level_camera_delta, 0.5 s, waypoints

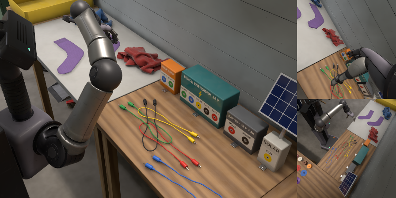R -173 640 1112, 0 100 0, 61 0 79, 81, tips 13 -10 103, 18 89 104, 3 90 105, -11 90 102. Base. Camera 974, 0 63 78, 100 0 0

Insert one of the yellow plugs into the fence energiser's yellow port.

R500500500500500500482i496500500m501448468r502445472
